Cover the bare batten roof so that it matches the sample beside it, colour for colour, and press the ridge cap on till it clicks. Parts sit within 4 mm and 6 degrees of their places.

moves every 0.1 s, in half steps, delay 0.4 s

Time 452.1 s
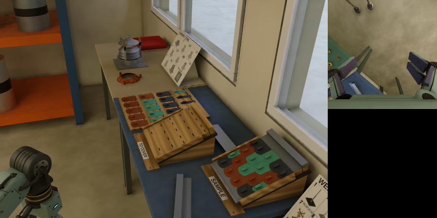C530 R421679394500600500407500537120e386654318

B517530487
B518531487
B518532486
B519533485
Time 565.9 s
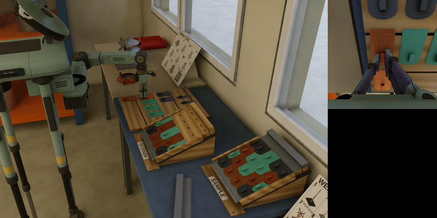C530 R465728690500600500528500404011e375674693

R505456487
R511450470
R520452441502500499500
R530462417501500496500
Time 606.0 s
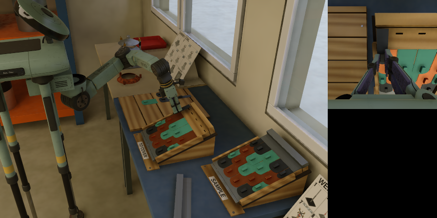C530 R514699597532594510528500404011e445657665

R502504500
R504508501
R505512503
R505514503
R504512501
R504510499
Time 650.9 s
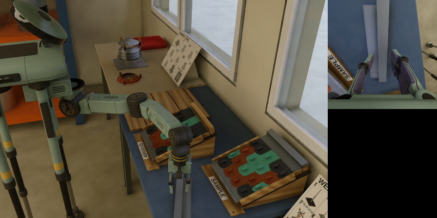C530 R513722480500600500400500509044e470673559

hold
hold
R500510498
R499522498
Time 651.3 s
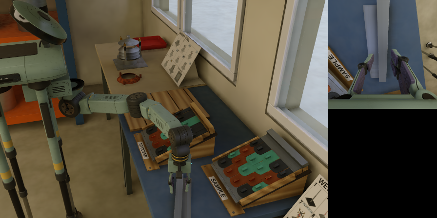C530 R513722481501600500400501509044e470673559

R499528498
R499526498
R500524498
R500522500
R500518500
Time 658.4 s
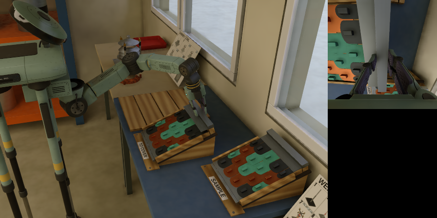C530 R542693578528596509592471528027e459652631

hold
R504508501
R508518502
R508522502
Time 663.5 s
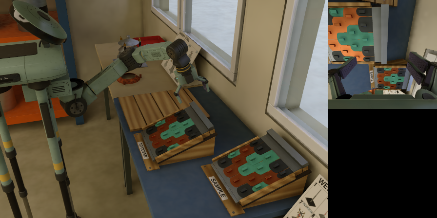C530 R532667568533594510590466527120e457643625

hold
hold
hold
hold
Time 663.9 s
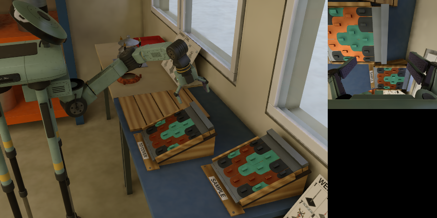C530 R532667568533594510590466527120e457643625

hold
hold
hold
hold
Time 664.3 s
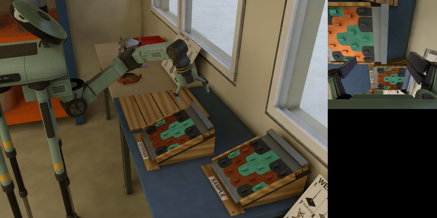C530 R532667568533594510590466527120e457643625

done
